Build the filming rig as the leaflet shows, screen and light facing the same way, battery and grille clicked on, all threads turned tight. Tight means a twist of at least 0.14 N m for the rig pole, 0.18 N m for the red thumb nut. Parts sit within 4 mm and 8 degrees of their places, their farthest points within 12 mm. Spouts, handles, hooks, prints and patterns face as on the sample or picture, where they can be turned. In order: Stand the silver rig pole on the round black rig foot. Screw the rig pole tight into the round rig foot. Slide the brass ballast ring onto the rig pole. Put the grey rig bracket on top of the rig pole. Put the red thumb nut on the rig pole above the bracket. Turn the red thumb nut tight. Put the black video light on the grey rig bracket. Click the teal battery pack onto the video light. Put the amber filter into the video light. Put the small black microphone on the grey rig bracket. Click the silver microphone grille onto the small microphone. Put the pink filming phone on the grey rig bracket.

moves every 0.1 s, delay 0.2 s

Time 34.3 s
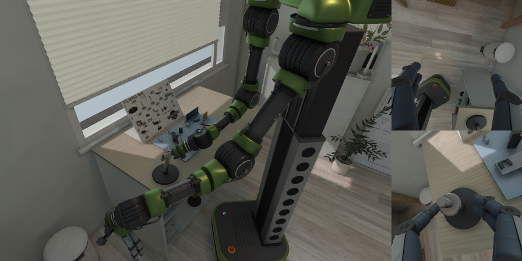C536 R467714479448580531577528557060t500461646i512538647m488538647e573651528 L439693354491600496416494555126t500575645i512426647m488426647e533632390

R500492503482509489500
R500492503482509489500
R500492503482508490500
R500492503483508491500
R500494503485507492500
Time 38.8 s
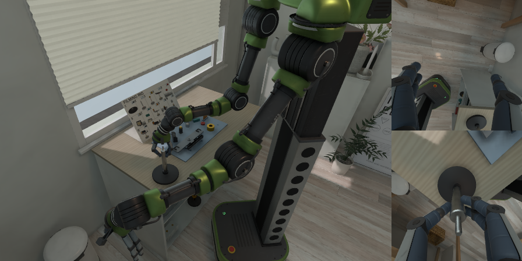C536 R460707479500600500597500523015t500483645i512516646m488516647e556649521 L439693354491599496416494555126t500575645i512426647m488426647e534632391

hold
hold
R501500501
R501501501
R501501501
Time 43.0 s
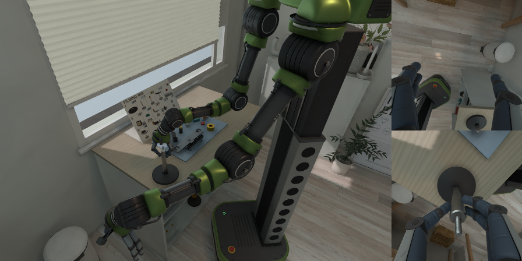C536 R460708479501600500600499491016t500483644i512516645m488516645e554648518 L439693354491599496416494555126t500575645i512426647m488426647e534632390

R502499502501566501500t500518492i500489496
R502499502501566501500
R502498502501566500500t500516494i500490497m500489496
R502498502502565500500t500507498i500495499m500495499
R502498502501563499500t500499500i500501500m500501500
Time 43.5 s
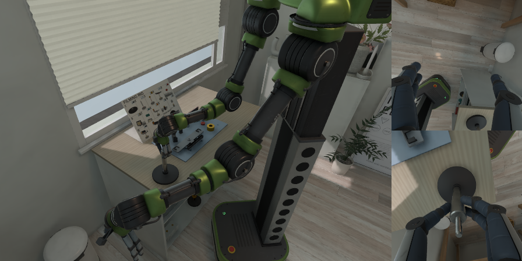C536 R460708479500600499547499412015t500483644i512515645m488516645e542643510 L439693354491599496416494555126t500575645i512426647m488426647e534632391

R502498502502548499500t500498500i500502500m500502500
R502499502501528499500i500502500m500502500
R501499502500496500500t500499500
R500499502499466500500
R500499501500445500500
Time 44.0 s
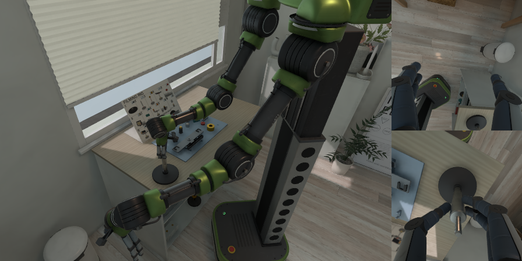C536 R460708479500600500486500401020t500481644i512518645m488519646e533638505 L439693354491600496416494555126t500575645i512426647m488426647e534632391

R501499501500437500500
R501499501500435501500
R500500501499435501500
R500500501499435501500
R500500501499435501500t500498501i500501501m500500501
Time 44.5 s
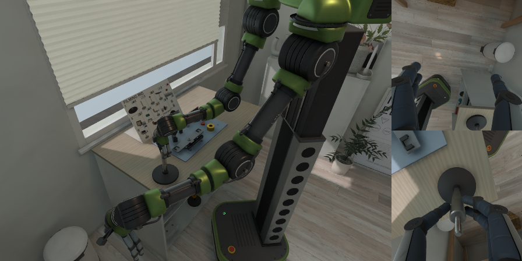C536 R460708479501600500571499430021t500480644i512518646m488519646e546645512 L439693354491600496416494555126t500575645i512426647m488426647e534632391

R501499500499436501500t500503500i500498500m500498500
R500499500499437501500t500515494i500489496m500488496
R500499500500464501500t500528486i500479491m500478491
R500499501500505501500t500529484i500479491m500478490
R502498502500541501500t500522490i500484494m500482493
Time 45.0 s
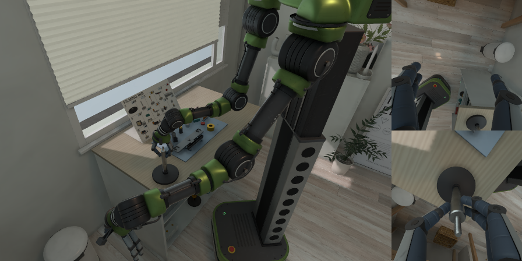C536 R460708479501600500600499509016t500482644i512515645m488515645e554648519 L439693354491600496416494555126t500575645i512426647m488426647e534632391

R502498502500559501500t500518492i500487495m500485494
R502498502501564501500i500488496m500486495
R501498502501566501500
R501498502501566500500
R502498502501566500500t500518493
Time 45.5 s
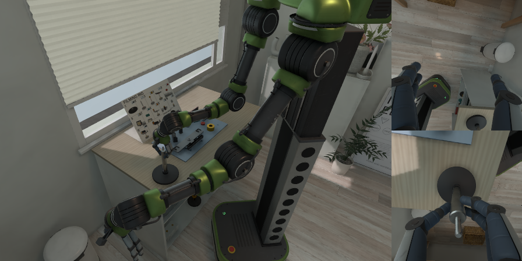C536 R460708479500600499580499440015t500483644i512515645m488515645e548646514 L439693354491600496416494555126t500575645i512426647m488426647e534632391

R502498502501565500500t500509497i500494498m500493498
R502498502502563500500t500500499i500499500m500499500
R502498502502551500500t500499500i500501500m500501500
R502498502501532500500t500498500i500502500m500502500
R501499502500503500500
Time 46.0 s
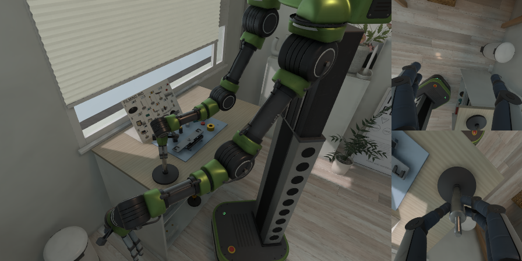C536 R460708479500600500504500400017t500481644i512515645m488516646e537640507 L439693354491599496416494555126t500575645i512426647m488426647e534632391

R500500502499472500500
R500500502500449499500
R500500501500438500500t500501499
R500499501500435500500m500500499
R500499501499434501500t500501500
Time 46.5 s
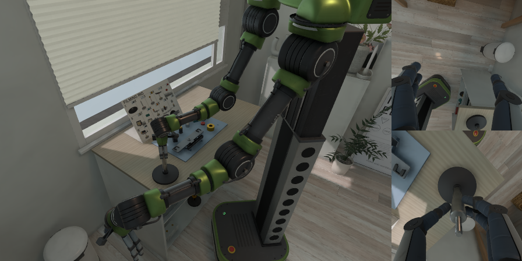C536 R460708479501600500525500403021t500480644i512518645m488518646e537640507 L439693354491600496416494555126t500575645i512426647m488426647e534632391

R500499501499434501500
R500499501499435501500
R501499500499435501500t500502500i500498500m500498500
R501499500499437501500t500516493i500487496m500487496
R500499500499447501500t500529485i500478491m500478491
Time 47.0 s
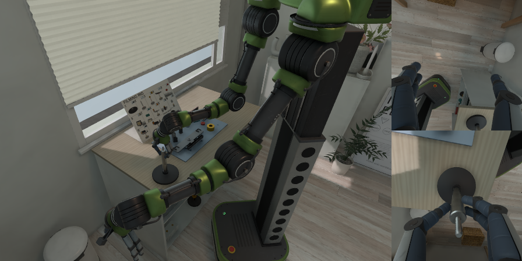C536 R460708479501600500595499469020t500481644i512517645m488518645e551647516 L439693354491600496416494555126t500575645i512426647m488426647e534632391

R500499500499468501500t500531482i500477489m500477489
R501498500499486501500t500529484i500479490m500477490
R501498500t500527486i500480491m500478491
Rt500526487i500481492m500479491
Rt500525488m500480492
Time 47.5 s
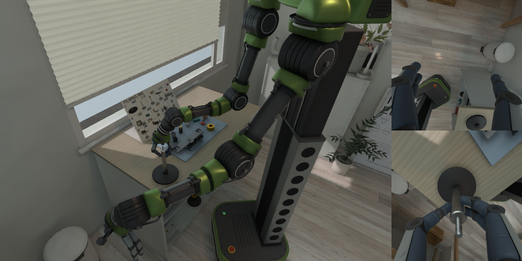C536 R460708479500600500597500526014t500484643i512514645m488516645e555649520 L439693354491600496416494555126t500575645i512426647m488426647e534632391

R502499501500510500500t500524488i500482492m500481492
R502499501500529500500t500523489i500483493
R502499501501548500500t500521490i500484494m500482493
R502499501501560501500i500485494m500483493
R503499501501565501500t500521491
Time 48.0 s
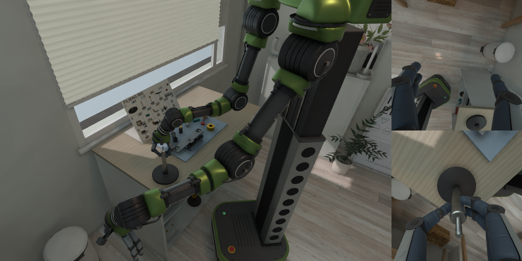C536 R460708479501600500600499507014t500483643i512514645m488516645e555648520 L439693354491599496416494555126t500575645i512426647m488426647e534632391

R503499501501566501500t500520491i500486494m500484494
R503499501502566501500
R503499501502566500500t500520491m500485494
R502499501502566500500t500512495i500492497m500491497
R503499500502565500500t500502500i500499500m500498500
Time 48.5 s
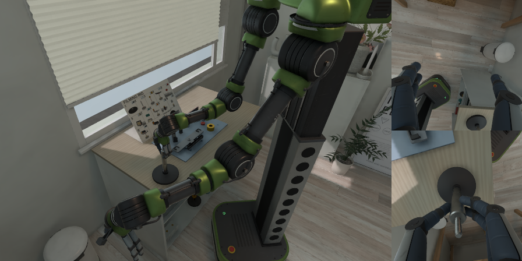C536 R460708479500600500554500416015t500483644i512513645m488516645e543644510 L439693354491599496416494555126t500575645i512426647m488426647e534632391

R502498501502556500500t500499500i500501500m500501500
R501497501501537500500t500498500i500502500m500502500
R500497502501510500500i500502500
R500498502500477500500
R501499502500453500500
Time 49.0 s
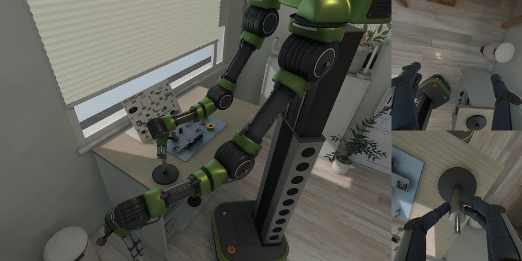C536 R460708479500600500487500401020t500480644i512515645m488518645e533638505 L439693354491600496416494555126t500575645i512426647m488426647e534632391

R501499502499440500500
R500499501500436500500t500501500
R500499501500435500500t500501499
R500500501500435500500
R500500501499435500500
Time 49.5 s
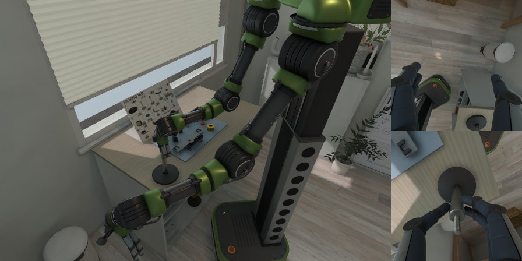C536 R460707479500600500565500424021t500480644i512517645m488518645e545644511 L439693354491599496416494555126t500575645i512426647m488426647e534632391

R500500500499435501500t500499501i500501501m500501501
R501499500499436501500t500513496i500489497m500490497
R500499501499450502500t500526488i500479491m500479492
R500499502499489501500t500531482i500474487m500476488
R501499502500528501500t500528484i500476488m500481491
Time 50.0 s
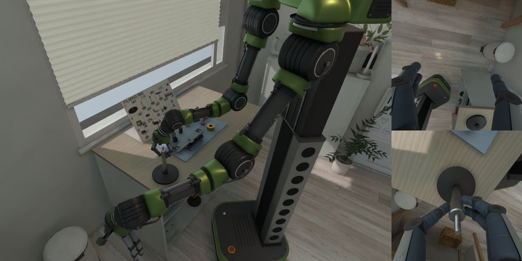C536 R460708478500600500600500509015t500482643i512515645m488514644e555648520 L439693354491600496416494555126t500575645i512426647m488426647e534632391

R501498502501554500500t500527486i500475489m500480492
R501498502501562501500t500523489i500478491m500484494
R502498503501565501500t500526487i500477489m500482492
R502498503501566501500t500525488i500477490m500482493
R502498502501566501500t500522490i500480492m500485494
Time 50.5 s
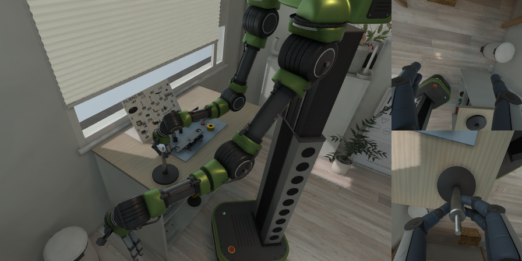C536 R460708478501600500589499455014t500483643i512515645m488513644e551647516 L439693354491600496416494555126t500575645i512426647m488426647e534632390

R502498502502565500500t500515494i500486495m500490496
R503498502502564500500t500505499i500496499m500497499
R503498502501558500500t500499500i500501500m500501500
R503498502501540500500t500499500i500502500m500502500
R502499502501516500500
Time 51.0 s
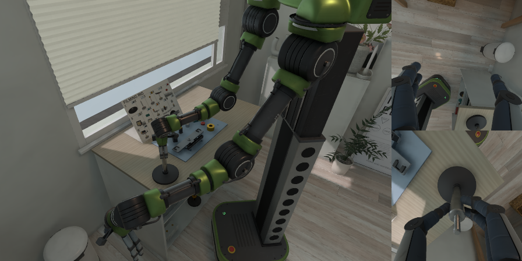C536 R460708479500600500503500400017t500481644i512516646m488515645e535639506 L439693354491600496416494555126t500575645i512426647m488426647e534632391

R501499501500483500500t500500499
R501500501499457499500
R501500501499441499500m500498499
R500499501500436500500
R500499501500434501500
